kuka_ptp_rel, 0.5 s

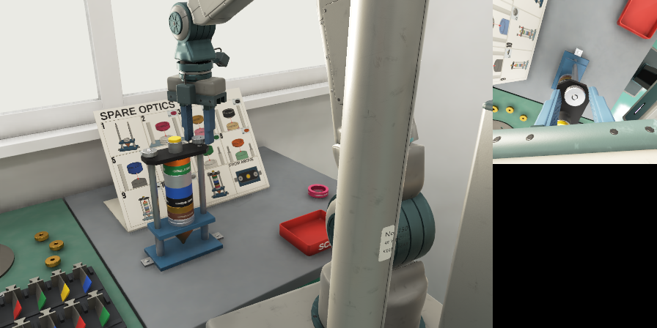R joints -1 10 15 108 -3 63 71, 476 104 255, 0 0 -100, -81 -58 0, 39. Torso joints 465. Camera -319 378 541, 83 -40 -39, -44 -90 -1

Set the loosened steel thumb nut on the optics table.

PTP_REL {A1 1.31, A2 0.22, A3 1.42, A4 -0.10, A5 -0.38, A6 0.05, A7 29.53}
GRIP(0.3)
